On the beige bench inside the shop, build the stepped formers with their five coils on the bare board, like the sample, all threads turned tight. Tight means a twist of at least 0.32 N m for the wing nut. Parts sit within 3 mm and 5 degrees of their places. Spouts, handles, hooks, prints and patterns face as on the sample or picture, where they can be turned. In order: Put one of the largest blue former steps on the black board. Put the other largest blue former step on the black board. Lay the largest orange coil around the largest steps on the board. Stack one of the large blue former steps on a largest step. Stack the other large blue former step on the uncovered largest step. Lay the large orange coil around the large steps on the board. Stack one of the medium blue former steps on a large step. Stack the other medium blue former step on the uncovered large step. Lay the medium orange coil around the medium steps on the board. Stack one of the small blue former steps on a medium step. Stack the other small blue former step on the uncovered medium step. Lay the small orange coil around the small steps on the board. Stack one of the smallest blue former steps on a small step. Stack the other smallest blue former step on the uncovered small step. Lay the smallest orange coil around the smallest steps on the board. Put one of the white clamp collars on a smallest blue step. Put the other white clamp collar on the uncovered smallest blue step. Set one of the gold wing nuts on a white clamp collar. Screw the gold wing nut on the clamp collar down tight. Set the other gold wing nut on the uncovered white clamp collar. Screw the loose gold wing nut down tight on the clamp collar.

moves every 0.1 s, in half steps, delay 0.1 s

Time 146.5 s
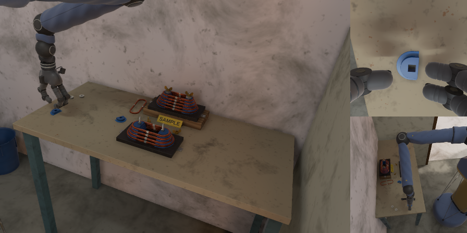C530 R375665536500600500587500451038t500469658i515529660m485529660e465528504

R498498496
R500498496
hold
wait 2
R496510497
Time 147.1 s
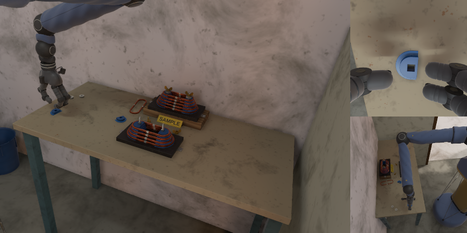C530 R375665536500600500587500451038t500469658i515529660m485529660e465528504

R495524498
R495532498
R496532497
R498524496
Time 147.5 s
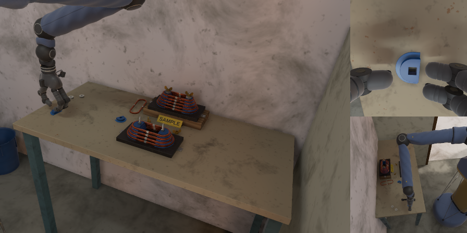C530 R375669535500600500587500451038t500469658i515529660m485529660e464531504

R499516498
R497508499
hold
hold
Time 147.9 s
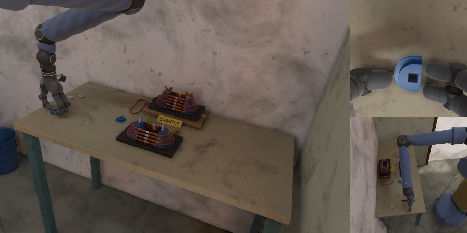C530 R375674535500600500587500451038t500469658i515529660m485529660e463534504

R499496498
Rt500505500i500496500m500496500
Ri500495500m500495500
Ri500495500m500495500
Rt500503500i500495500m500495500
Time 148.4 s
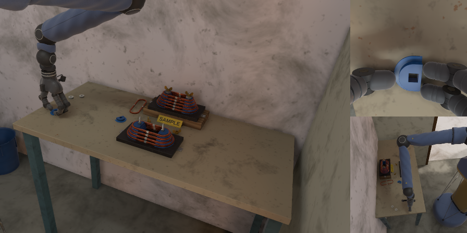C530 R375674535500600500587500451031t500473658i515527660m485527660e463534504

Ri500495500m500495500
Rt500502500i500495500m500495500
Rt500499499i500499499m500499499
Rt500503498i500498498m500497498
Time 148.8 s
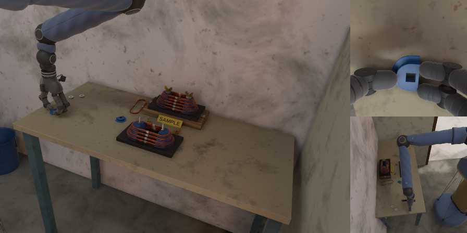C530 R375674535500600500587500451025t500474659i515522660m485522661e463534504

Rt500507496i500495497m500495497
Rt500508497
R499494498t500508497i500493498m500493498
R501482497
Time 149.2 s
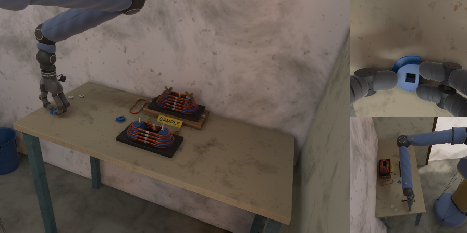C530 R375674535500600500587500451023t500476658i515521659m485521659e463534504

R508468494t500508497
R534456482500498500500i500493498
R562452467t500509496m500494498
R590452457500496500500e588458444
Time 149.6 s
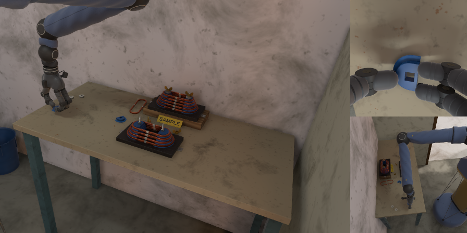C530 R380667533500600500587500452022t500476659i515520660m485520660e468530502

R607456450
R614460446499496498500
R615466444497494499500
R614466446497494499500e596468404
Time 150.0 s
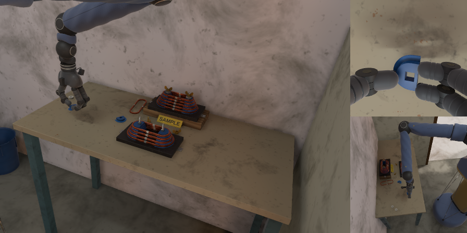C530 R404658522500600501589500454021t500476659i515520660m485520660e489522487

R615466448499494498500
R614466446499494498500
R613468445499496498500
R614468446499496498500e572482380
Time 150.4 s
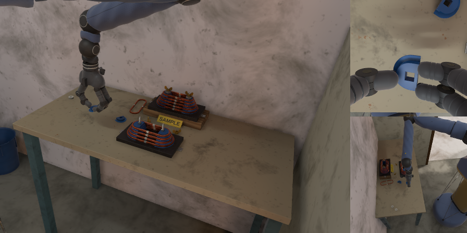C530 R430651510500600501591500458021t500476659i515520660m485520660e509516463

R614468446499494498500e565484375
R611470448e558492374
R604476449499496498500e546496378
R589484459
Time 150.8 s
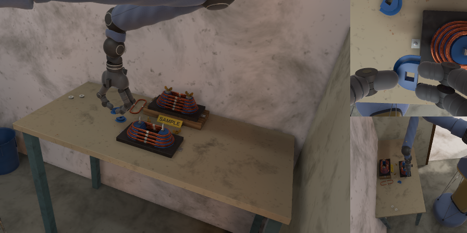C530 R455645499500600501592501462021t500476659i515520660m485520660e525513435

R569494468499498498500
R545504478
R523508488
R508506494
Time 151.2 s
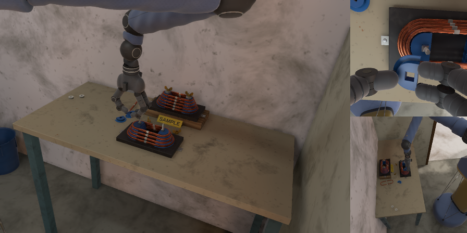C530 R468645493500600500593500463021t500476659i515520660m485520660e530513418

R501500497
hold
hold
R513498507503496510500
R527500517508492519500
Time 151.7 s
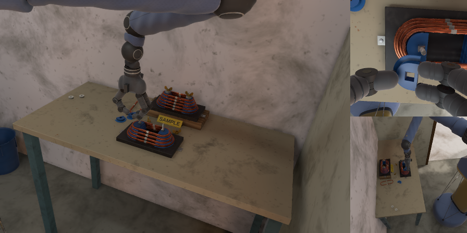C530 R470646493500600500593500463021t500476659i515520660m485520660e531514416

R533506519510492519500
R528516515508494516500
R514524509506496511500
R502526504
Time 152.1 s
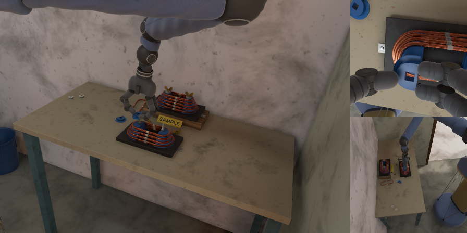C530 R476648497487599505594514469021t500476659i515520660m485520660e533515407

R498526501
R496524497
R498520496
R500516496
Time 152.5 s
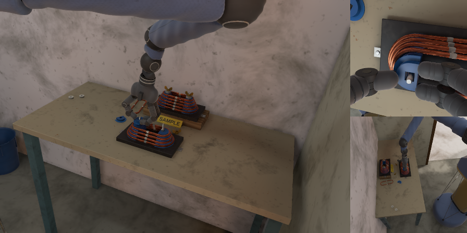C530 R476654497485599506594516470021t500476659i515520660m485520660e532517408

R501508497
hold
hold
Rt500505498i500497499m500497499
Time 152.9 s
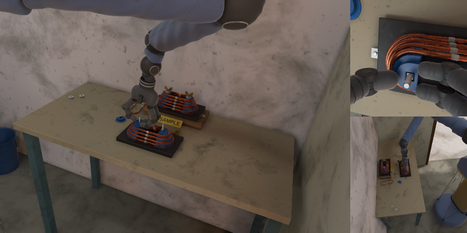C530 R476657497485599506594516470021t500476659i515520660m485520660e532517408

R499496498t500499500i500499500m500499500
Rt500498500i500502500m500502500
R499492498t500497500i500503500m500503500
R497478499t500496500i500505500m500505500
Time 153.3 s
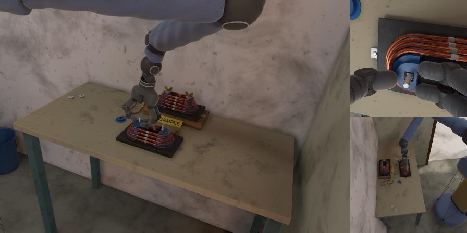C530 R477657497485599506594516469024t500474659i515521660m485520660e532517408

R496460502499502498500t500494500i500508500m500508500
R489444510496510497500t500496500m500507500e501484506
R477438521495518496500e496480522
R463452542495524496500e490486557
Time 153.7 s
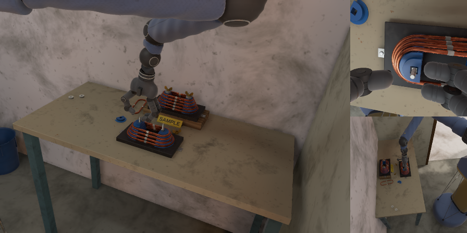C530 R476648499486599506592515464037t500469659i515529660m485528660e532515407

R452478559493530495500e480490594
R438508576492536493500
R432532586491540491500e453500647
R433548583493540490500
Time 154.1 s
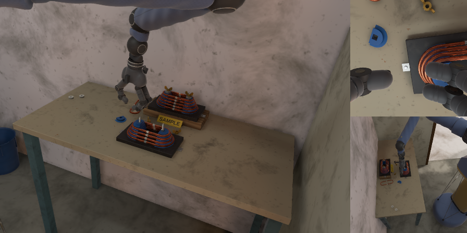C530 R466645511491600504583509445038t500469659i515529660m485529660e528513427

R439554573495540491500
R454558549498534492500
R471556531499524494500
R487542514501512497500
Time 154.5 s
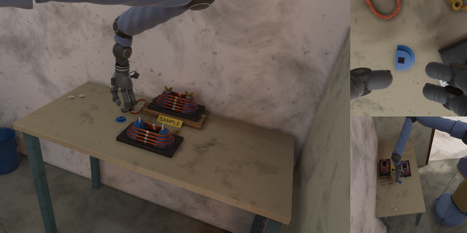C530 R454659528499600499562500422038t500469659i515529660m485529660e515517454

R493528504502504499500
R497512499
R497502499
hold
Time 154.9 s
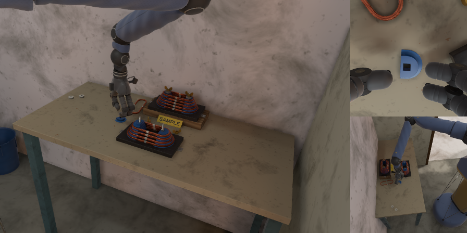C530 R453665529500600500560500420038t500469659i515529660m485529660e512521459

hold
R497508499t500503500i500498500m500498500
R497522499e492510511
R495530498500502500500
R496530500
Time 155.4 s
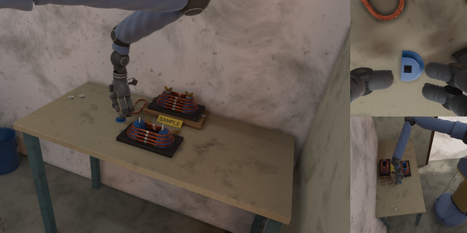C530 R452668529500600500560500420035t500471659i515528660m485528660e511522461

R499526498
R500516496
R498506496
hold
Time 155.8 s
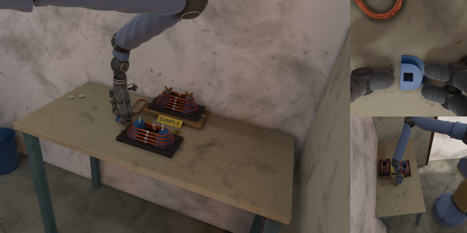C530 R452674529500600500559500419033t500472659i515528660m485527660e510525462

hold
hold
Rt500504500i500495500m500495500
hold
Ri500495500m500495500
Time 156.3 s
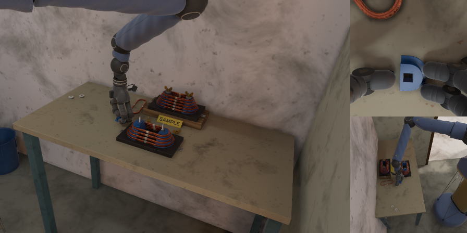C530 R452674529500600500559500419029t500473659i515525660m485525660e510525462

Rt500503500i500495500m500495500
Rt500503500i500495500m500495500
Rt500503500i500495500m500495500
Rt500498500i500500499m500495500
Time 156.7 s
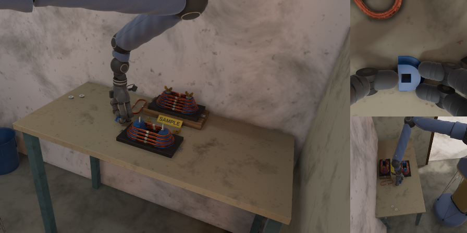C530 R452674529500600500559500419021t500476659i515520661m485520660e510525462

Rt500501499i500498499m500499499
Rt500505497i500496498m500497498
Rt500507496i500495498m500497497
R497486499t500506497
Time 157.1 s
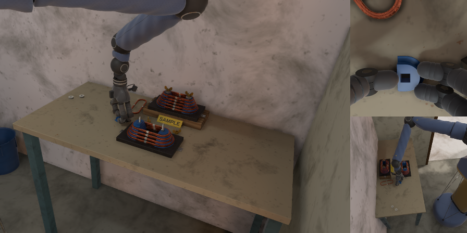C530 R452674529500600500559500419020t500476658i515519660m485518660e510525462

R499470498t500506498i500494498m500495498
R502444492500496500500
R511414483500488500500t500506498m500494498e523460467
R527402465500480500500t500507497i500493497m500494497e534450448
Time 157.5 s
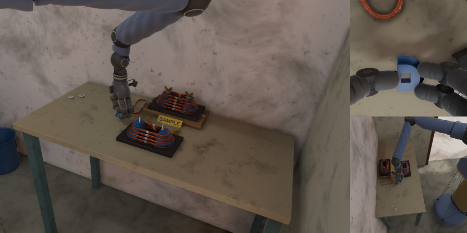C530 R453666528500600500561500421019t500477658i515519660m485518660e512522460

R547406443499476498500m500493497
R564422425499472498500t500508496i500492496m500493496
R576442412500470500500
R583462404497470499500
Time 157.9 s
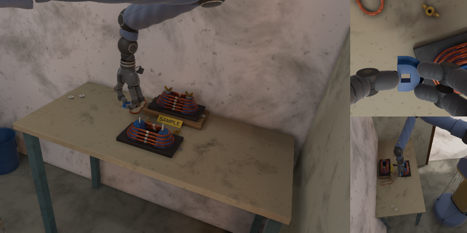C530 R464647516500600501575501434019t500477658i515519660m485518660e522513442

R586476402497470499500
R583484404497472499500e533506370
R583492404499472498500e527510372
R571496417499476498500
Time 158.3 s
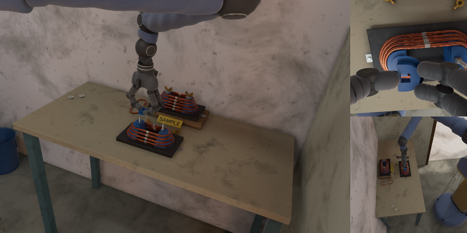C530 R483643495500600500588501452019t500477658i515519660m485518660e532513412

R558502431497484499500
R542508451499490498500
R523514470
R510510485
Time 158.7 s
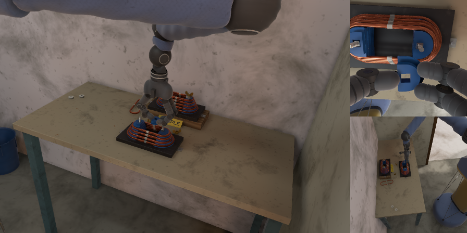C530 R495644482500600500593500463019t500477658i515519660m485518660e534516391

hold
R499498498
hold
hold
R510498511500502500500
